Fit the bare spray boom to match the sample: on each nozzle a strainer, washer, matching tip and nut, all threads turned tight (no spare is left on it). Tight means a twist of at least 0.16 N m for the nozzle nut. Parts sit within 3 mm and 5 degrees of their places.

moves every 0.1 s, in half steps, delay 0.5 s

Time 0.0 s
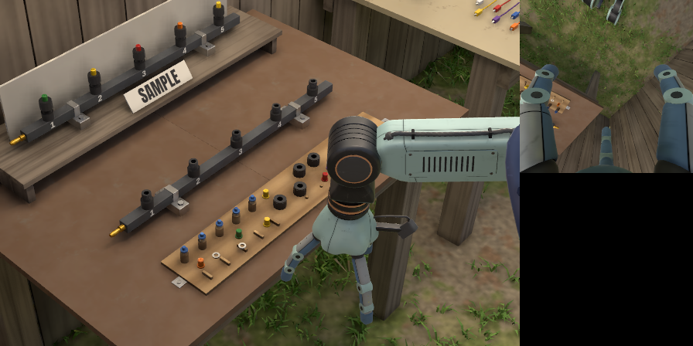C540 R537745479500600501442501418142t500418647i571541647m429541647e623680469

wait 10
R500494500
R500482500e502482499
R500466500e500464497
R500452500e500456497
R498446501e500458497
R500450500e499460498
R500460500e499460498
R500464500e499460498
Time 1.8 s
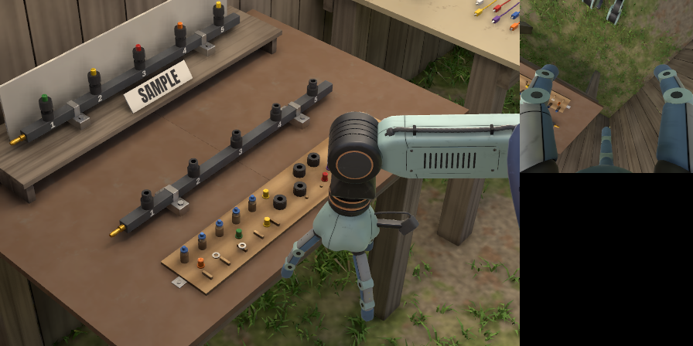C540 R537742479500600501442501418142t500418647i571541647m429541647e623679469

R500472500e500458500
R500488500e500474500
hold
hold
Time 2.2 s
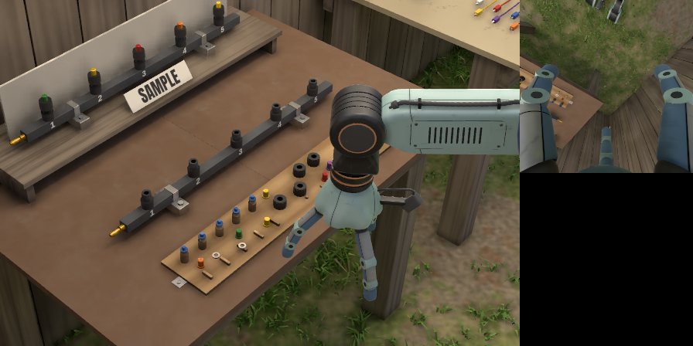C540 R537731479500600501442501418142t500418647i571541647m429541647e623670468

hold
hold
hold
B505497499
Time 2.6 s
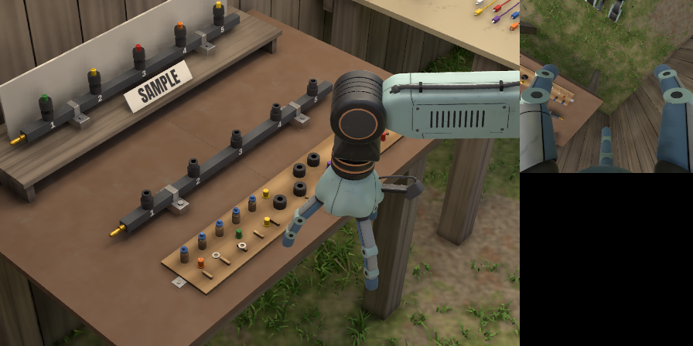C540 R537726479500600500442501418142t500418647i571541647m429541647e623662468

B513493498
B522487496
B531482494
B538477492
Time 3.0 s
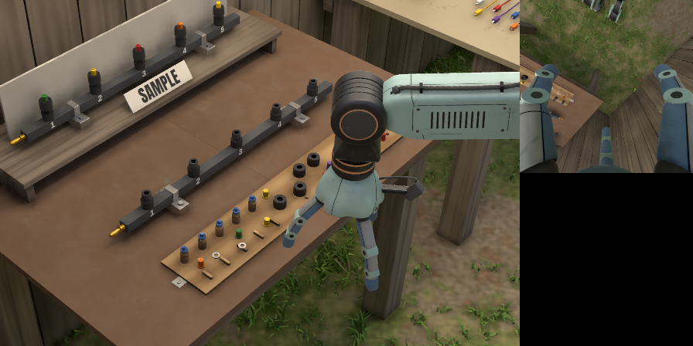C540 R537726479500600501442501418142t500418647i571541647m429541647e623662468

B545473491
B551470490
B554468490
B556467489
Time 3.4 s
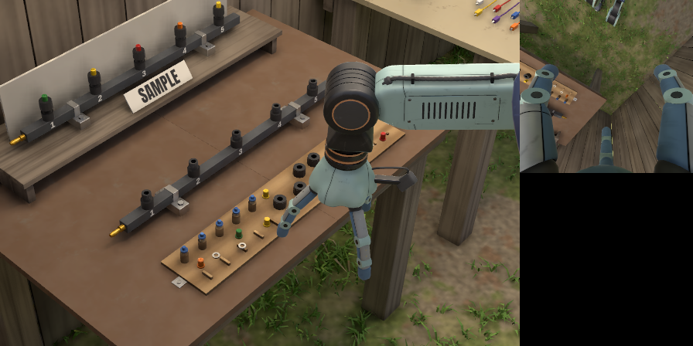C540 R533726488500600501441501419142t500418647i571541647m429541647e619662477

B559465488
B558466488
B557466489
B554468490
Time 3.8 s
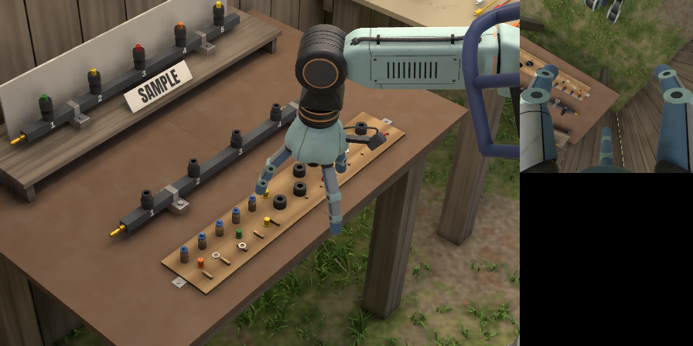C540 R525726511500600501439501420142t500418647i571541647m429541647e612662494

B549471491
B543474491
B535479493
B529483494
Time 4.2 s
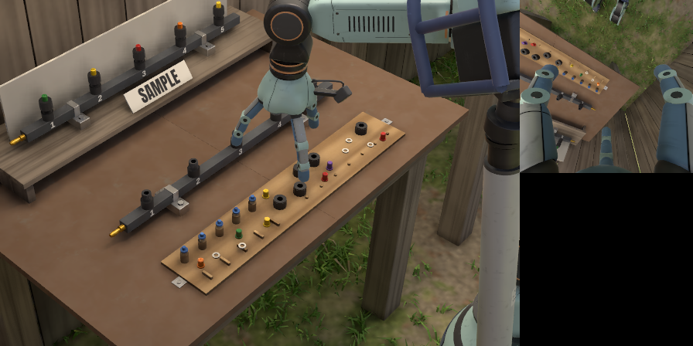C540 R513726545500600501436501423142t500418647i571541647m429541647e598662527

B520489496
B511494498
hold
hold
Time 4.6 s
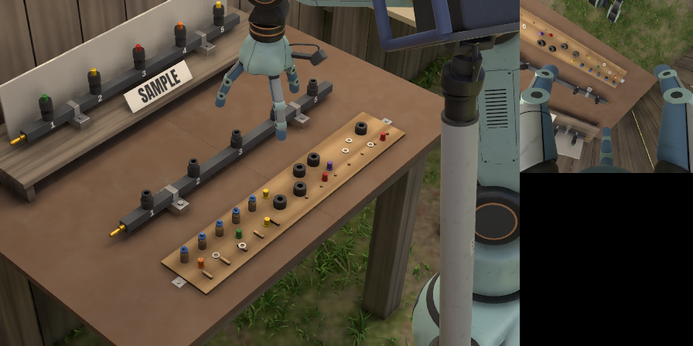C540 R506726568500600500434500425142t500418647i571541647m429541647e591662549

hold
hold
hold
R501504513504508507500t500511500i491495500m509495500
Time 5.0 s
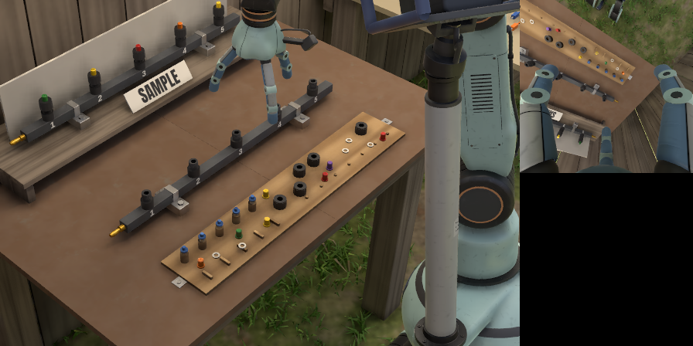C540 R504726576500600500434500425142t500418647i571541647m429541647e589662555

R504510529508516515500t500506501i495497502m505497502
R506520556507520517500t500513504i482490505m518490505
R505528578507520517500t500501499i498499499m502499499
R502534594509520519500i501500498m499500498
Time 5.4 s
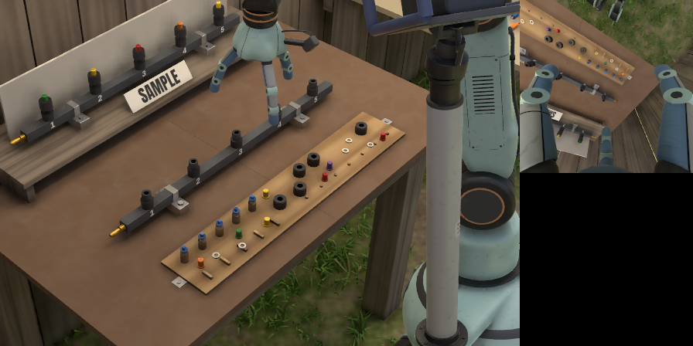C540 R504726575500600501434501425142t500418647i571541647m429541647e589662555

R503536601510518518500i505503496m495503496
R506538604510518518500t500501500i502501499m498501499
R505538605510520518500t500512502i484491502m516491502
R505538600510520518500t500503500i499500500m501500500
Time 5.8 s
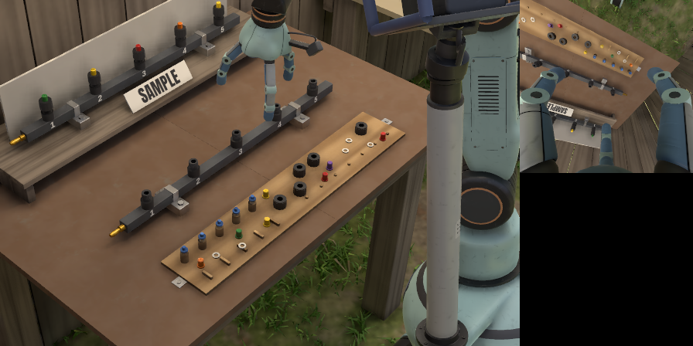C540 R505730586489599506425496434120t500430649i558534650m442534650e594661554

R504534592510520518500t500509500i490494501m510494501
R503530580510520518500t500495499i507504498m493504498
R503524564510520518500t500496499
R503516543510520518500
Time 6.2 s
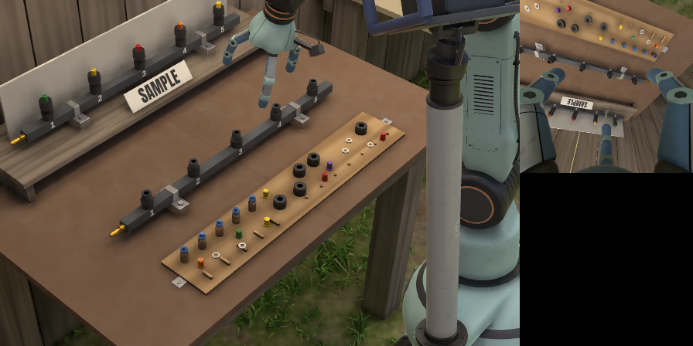C540 R506738608478596515417489445123t500430648i560535648m440535648e592661554

R503510524509518516500m497502499
R502504511506510510500
R500502506
R500502503
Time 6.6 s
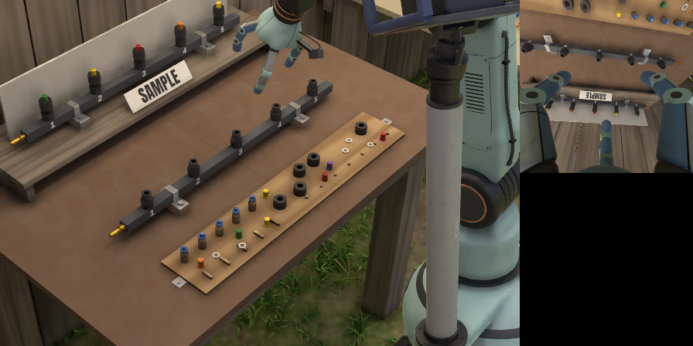C540 R506745626468591525412481457119t500432647i558534647m442534647e590662557

hold
hold
hold
hold
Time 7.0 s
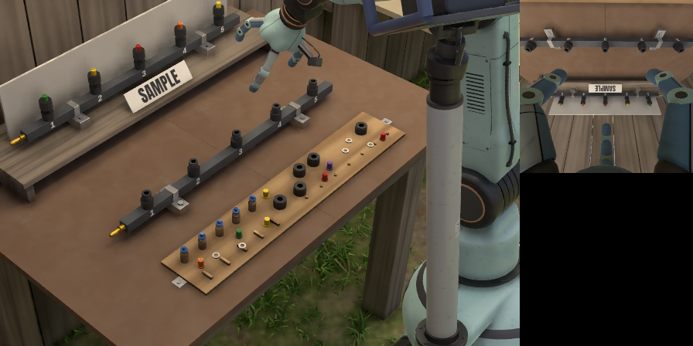C540 R507746630463587532410476463125t500430647i561535647m439535647e591662556

R496508493495502494500t500508500i495497500m505497500
R491518481489502488500t500514500i490494500m511494500
R484534466488500486500i490494500m511494500
R479548452488500486500i490494500m511494500
R477560440487500485500i490494500m511494500
R475568432487500485500t500502500i490494500m510494500
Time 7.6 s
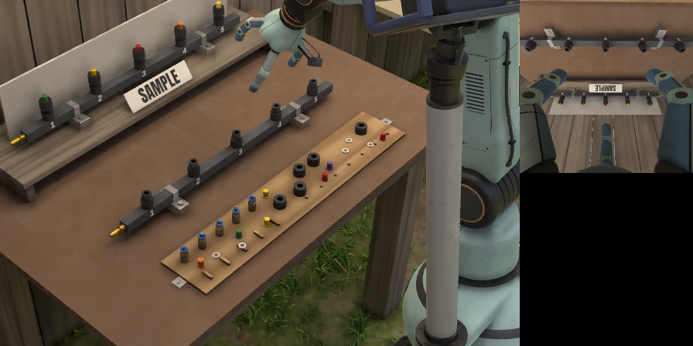C540 R507747629465589531410477464123t500431647i560535647m440535647e590662556

R473570430485500486500t500504500i490494499m510494498
R473568430487500488500t500507500i490494495m510494494
R475568432488500486500t500509500i489494491m510494490
R475572432487500485500t500510499i488493487m511493488
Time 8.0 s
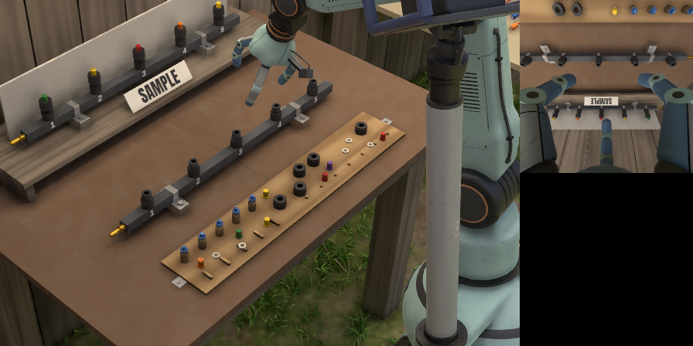C540 R503756619475594523408483466095t500444647i548528647m453527647e585664560

R474576437485498486500t500512493i490494490m510494491
R478580448487498488500t500512489i490495494m510494495
R484582461488500486500t500512488i491495499m509495499
R488582471488500486500t500511492i495497500m505497500
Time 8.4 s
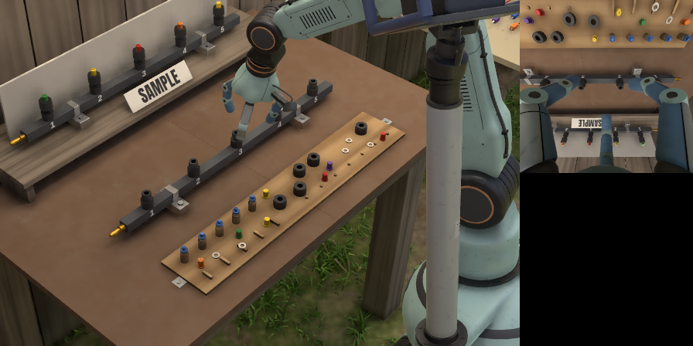C540 R497771604485598514406490467070t500450647i535520642m466520641e575667563

R493570483491500492500t500508496i496497500m504498500
R498556491495500497500t500506499i497498500m503498500
R500538497t500506500
R499522498t500503500i499500500m501500500
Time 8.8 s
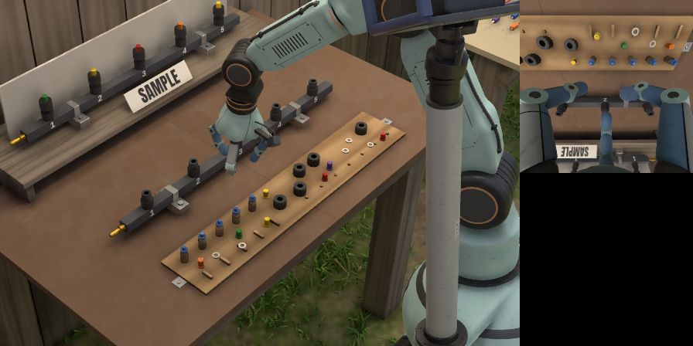C540 R493789592496600504405497468041t500466637i523513633m478513633e561674566

R500512500t500505498i495497497m505498497
R500506500t500504500i499500500m501500500
Rt500503499i495497498m504497498
Rt500501501i502501501m498501501
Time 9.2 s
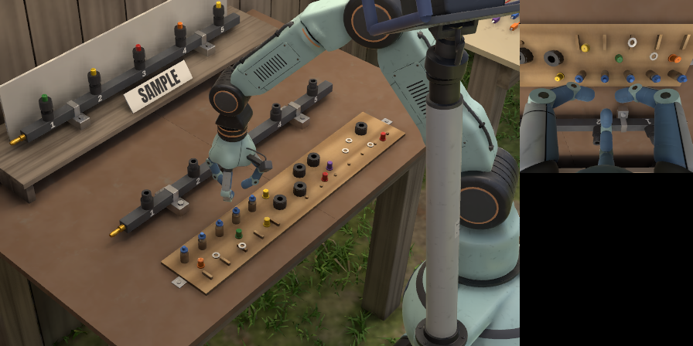C540 R492801590500600500405500468029t500475633i518510633m482510633e553680569

R500500500
hold
hold
R506508498
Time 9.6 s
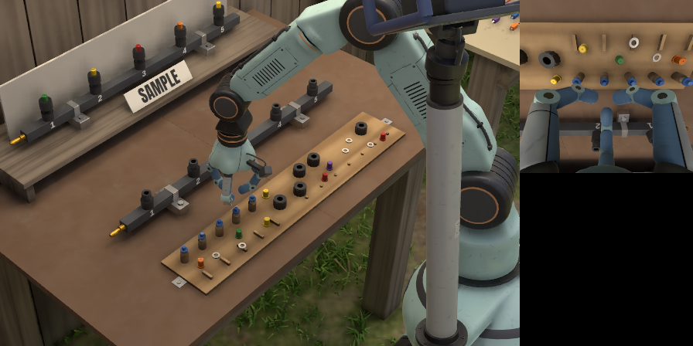C540 R492803590500600500405500468020t500480632i515509632m485509632e552681569

R510516496
R510528496
R507538499
R504540499502500499500
R503534500
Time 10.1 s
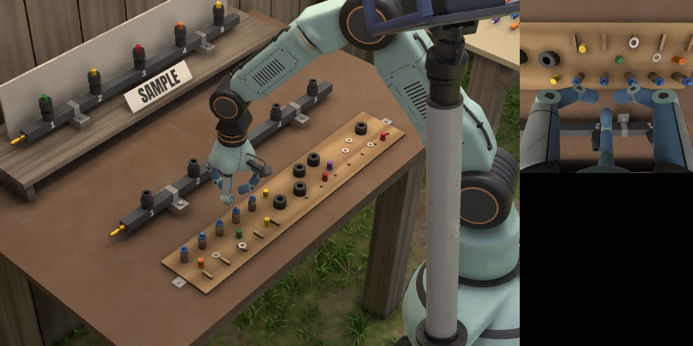C540 R492803590500600500405500468024t500480633i517510632m483510632e552681569

R500524500
R500514500
R500508500
hold
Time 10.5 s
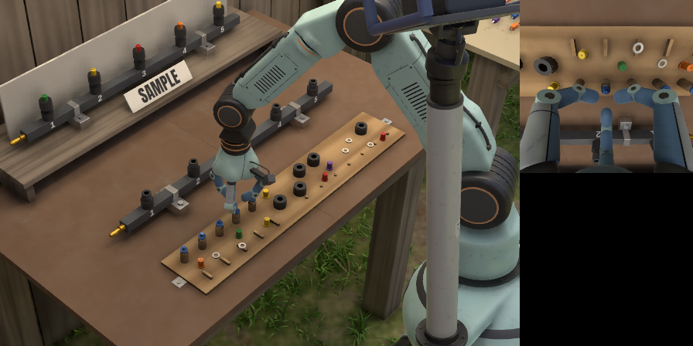C540 R494810589500600500405500468024t500480633i518510632m483510632e549683570

hold
hold
Rt500505499i496498500m504498500
Rt500505499
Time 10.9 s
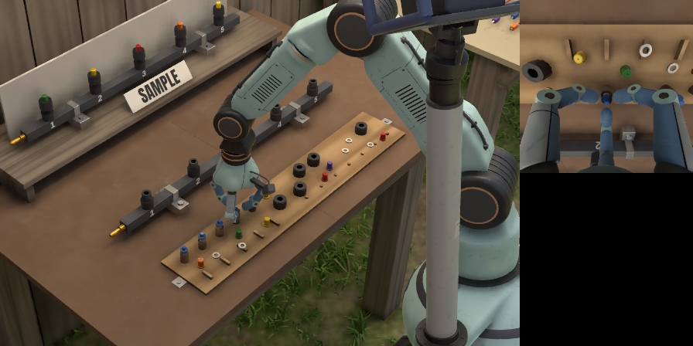C540 R494815589500600500405500468024t500480633i518510632m483510632e547685571

Rt500505500i496498500m504498500
Rt500504500i496498500m504497500
Ri496498500m504497500
Rt500504500i496497500m504497500
Rt500499500i500499500m501500500
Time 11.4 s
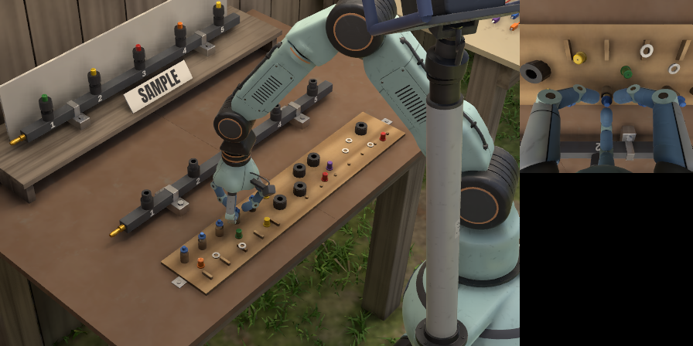C540 R494815589500600500405500468021t500482632i516509633m484509632e547685571

Rt500501499i497498498m503499498
Rt500502498i495498496m505498496
Ri496498497m504498497
R500498500
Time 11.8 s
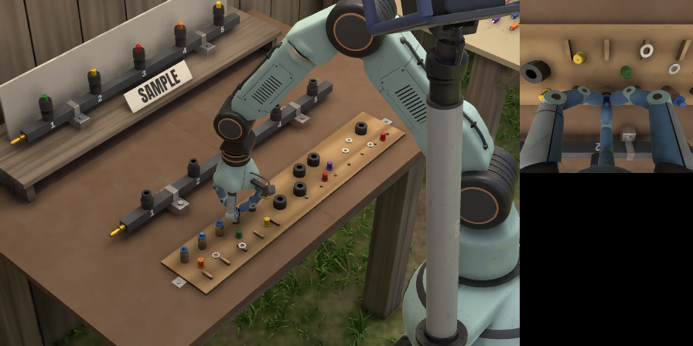C540 R494815589500600500405500468011t500487633i512507633m488507633e547685571

R500494500t500502499i497498498m503498498
R500486500
R500478500
R500472500
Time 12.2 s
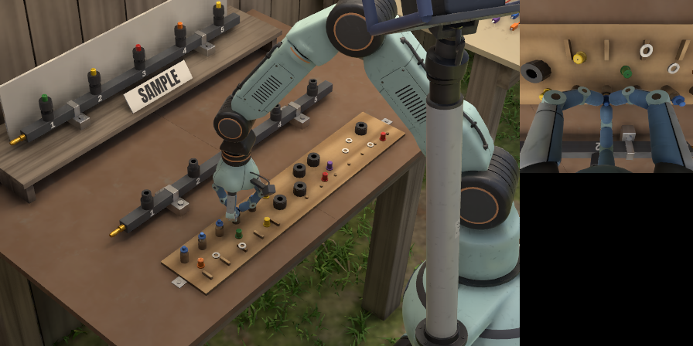C540 R494815589500600500405500468010t500487632i512506632m489507632e547685571

R500468500
R499468508
R499466523
R498466547
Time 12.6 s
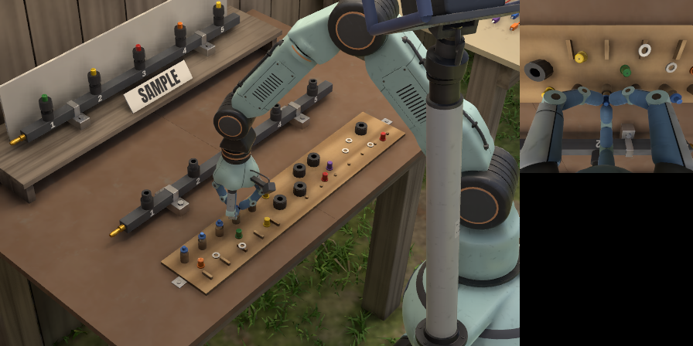C540 R494812589500600500405500468010t500487632i512506632m489506632e548684570

R498466574
R497468593
R496470599
R496472602500500500500
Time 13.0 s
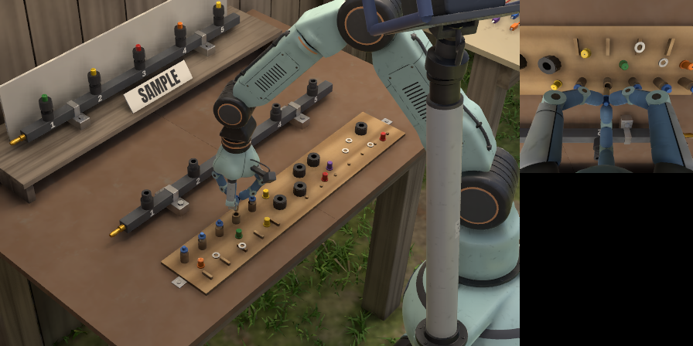C540 R494805591500600500405500468010t500487632i512506632m489506632e552681570

R498474600t500503498
R498476598
R497478596
R498484582
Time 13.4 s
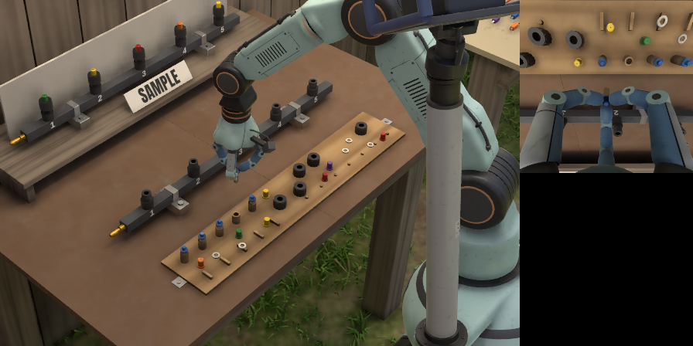C540 R494798607500600500405500468010t500487632i512506632m489506632e554681574

R498490568
R498498549
R497504530
R499506514
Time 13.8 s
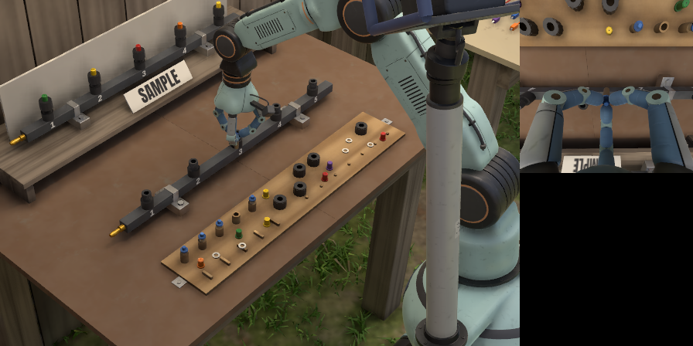C540 R493792631500600499405500468010t500487632i512506632m489506632e553687585

R501506504
R500504500
hold
hold
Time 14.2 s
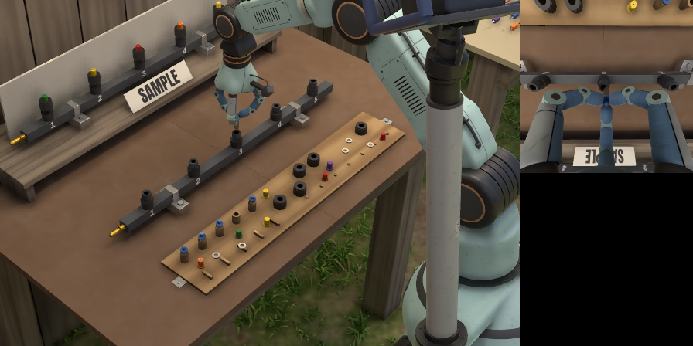C540 R493791642500600500405500468010t500487632i512506632m489506632e552692590

hold
R500500500
hold
hold
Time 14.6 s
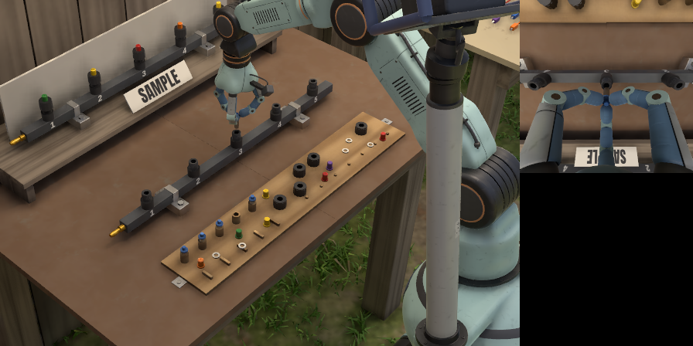C540 R493792643500600500405500468010t500487632i512506632m489506632e551693590

R500510500
R500520500
R500522500
R500516500
R500510500
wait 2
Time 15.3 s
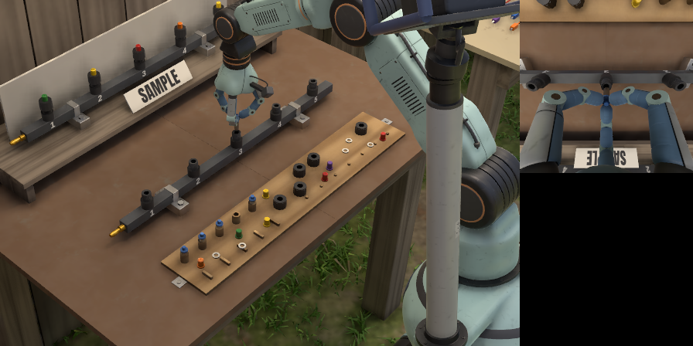C540 R493794643500600500405500468010t500487632i512506632m489506632e551693591

hold
R500512500
R500526500
R500530500
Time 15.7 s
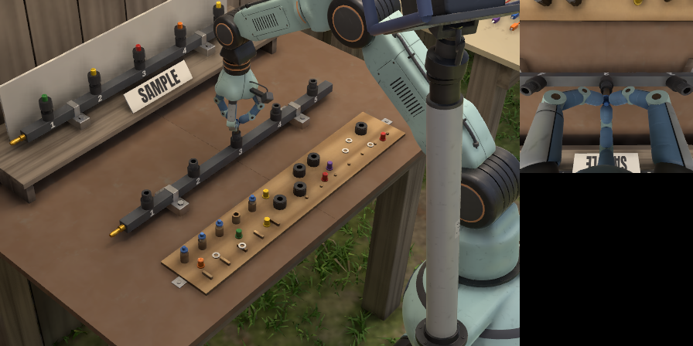C540 R493797643500600500405500468010t500487632i512506632m489506632e550694591

R500524500
R500514500
hold
hold
hold
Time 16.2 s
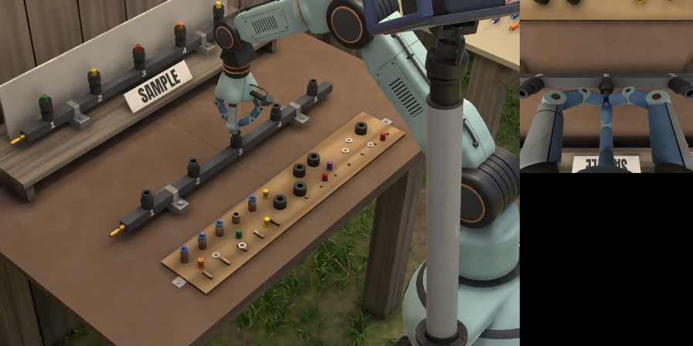C540 R493800643500600500405500468010t500487632i512506632m489506632e550695592

Rt500502499i499499499m502499499
Rt500500499i499500500m501500500
Rt500498500i502501500m498501500
Rt500495500i504502500m496502500
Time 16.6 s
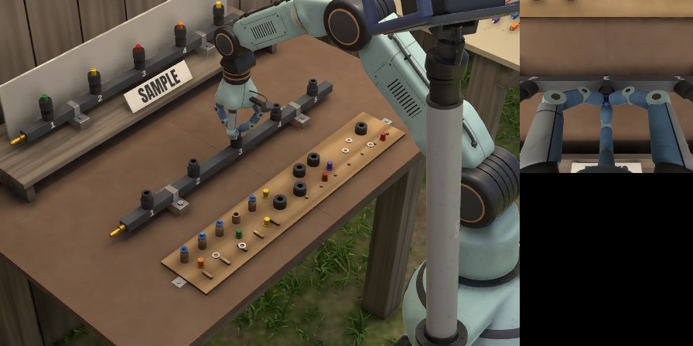C540 R493803643500600500405500468010t500487632i512506632m489506632e549697593

Rt500494501i506503500m494503500
hold
hold
Rt500499500i501501500
R500496500
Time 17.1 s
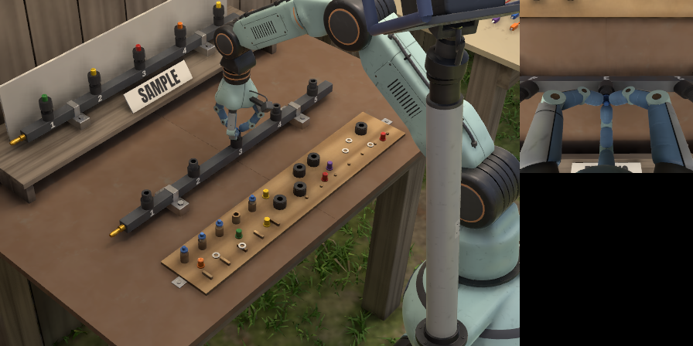C540 R493803643500600500405500468013t500485632i513507632m488507632e549697593

R500490500
R499482496
R497476484
R493476461
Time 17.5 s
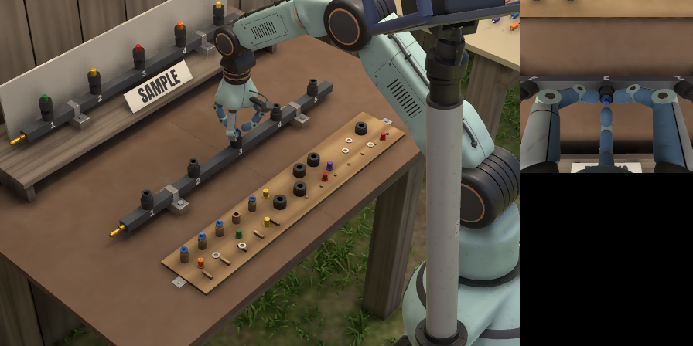C540 R493803643500600500405500468023t500480633i517509632m483510633e549697593

R487482437
R483490417
R478496402
R480500398
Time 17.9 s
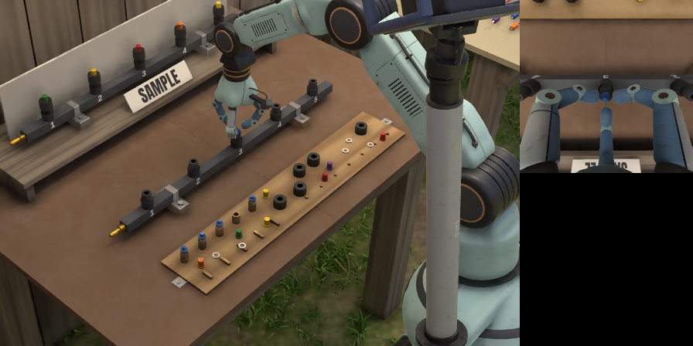C540 R493800642500600500405500468023t500480633i517510632m483510633e549696592

R480504398
R478506397
R478508397
R478510397
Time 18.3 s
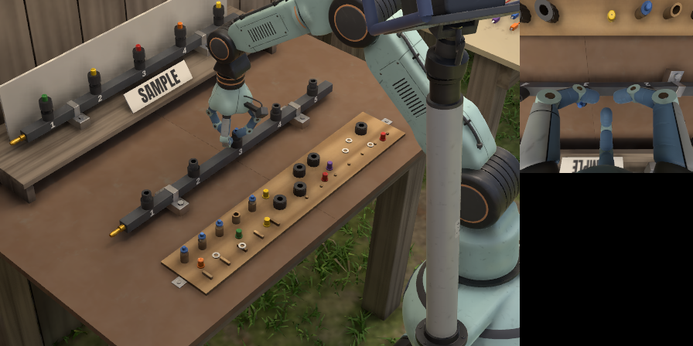C540 R489797624500600500405500468023t500480633i517510632m483510633e550689583

R478510397
R479510401
R481512405
R484512418
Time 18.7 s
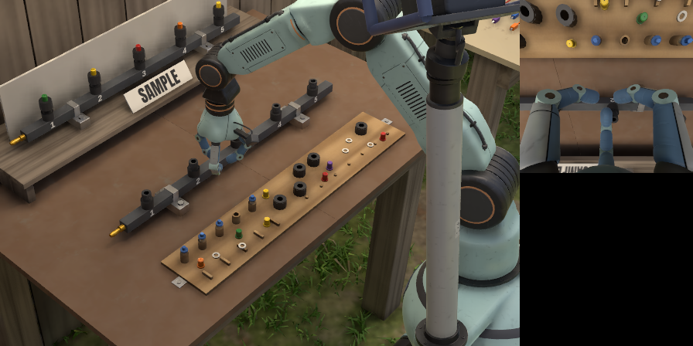C540 R484798602500600501405500468023t500480633i517510632m483510633e549685573

R487512434
R490512453
R493514471
R497510487
